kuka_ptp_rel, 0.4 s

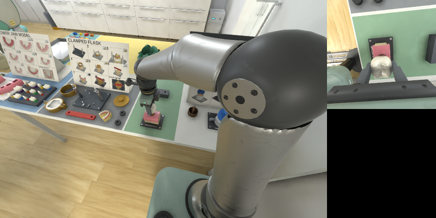R joints -39 13 7 111 -2 57 137, 351 309 123, 0 -1 -100, 100 1 0, 49. Torso joints 452. Camera 5 167 605, 59 13 -80, 22 -98 0

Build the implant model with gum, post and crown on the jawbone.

PTP_REL {A1 -0.17, A2 0.57, A3 -0.07, A4 0.83, A5 -0.43, A6 -1.75, A7 0.36}
GRIP(35.4)
